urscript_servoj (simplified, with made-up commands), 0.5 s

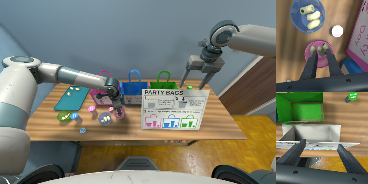R joints 106 57 -94 121 102 -94 72, 501 -297 290, 0 0 -100, -14 -99 0, 96. L joints 89 34 -113 121 -103 70 21, 477 140 52, -1 0 -100, 93 36 -1, 26. Torso joints 775. Base. Head 0 49. Camera 134 -1 657, 66 0 -75, 0 -100 0
right: servoj([1.8524, 1.0029, -1.6347, 2.1145, 1.7824, -1.6373, 1.2570])
right: rq_move(63)
left: servoj([1.5561, 0.5969, -1.9715, 2.1185, -1.7994, 1.2300, 0.3581])
left: rq_move(203)
set_torso([0.775])
set_base([0.000, 0.000, 0.0000])
set_head([0.0011, 0.8491])

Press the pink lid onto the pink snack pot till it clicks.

right: servoj([1.8681, 0.9795, -1.6250, 2.0800, 1.8029, -1.6541, 1.2576])
left: servoj([1.5972, 0.6048, -1.9536, 2.1416, -1.7541, 1.2496, 0.3568])
set_torso([0.776])
set_base([0.000, 0.000, 0.0001])
